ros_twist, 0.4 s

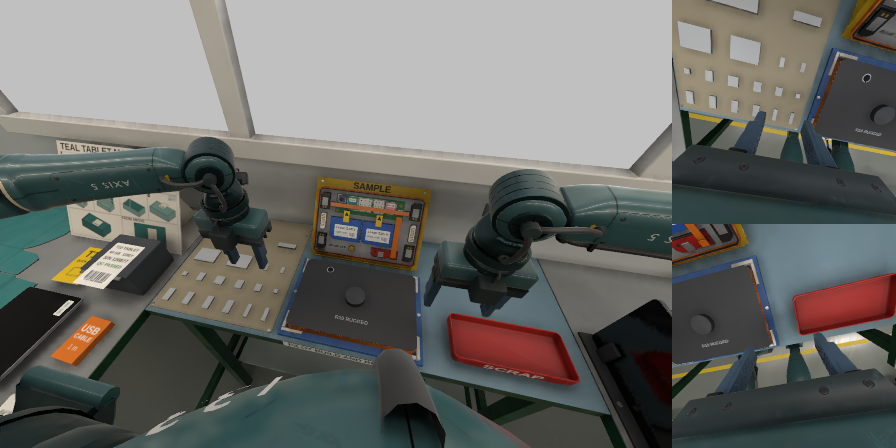R 354 -135 894, 2 0 -100, 1 -100 0, 80. L 374 250 883, 1 0 -100, 0 -100 0, 50. Base. Head 12 43. Camera 110 17 1268, 71 15 -69, 21 -98 0

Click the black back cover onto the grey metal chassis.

finished: true
